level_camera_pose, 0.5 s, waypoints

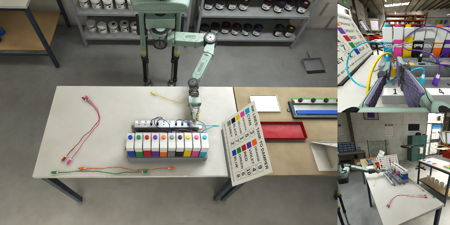R 206 1334 747, 1 10 -99, -100 0 -1, 12. Base. Camera 1434, 2 86 51, 100 -3 0
R552833437501510401400500499012 B500500500

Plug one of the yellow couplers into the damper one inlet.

R552834436501511401400499498000
